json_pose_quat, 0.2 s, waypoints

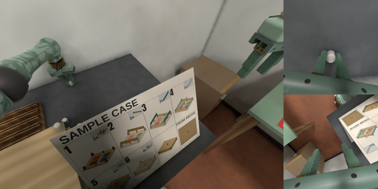R 404 -291 307, -1 -1 -100, -24 97 0, 52. L 641 404 17, 0 0 -100, -22 97 0, 21. Base. Head 0 52. Camera 162 0 516, 62 0 -79, 0 -100 0
{"right": {"position": [0.404, -0.291, 0.307], "rotation": [0.004, 0.119, -0.993, 0.003], "gripper": 0.052}, "left": {"position": [0.641, 0.404, 0.017], "rotation": [0.001, -0.113, 0.994, 0.000], "gripper": 0.021}, "base": [0.000, 0.000, 0.000], "head": [-0.001, 0.906]}

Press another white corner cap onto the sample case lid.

{"left": {"gripper": 0.000}}
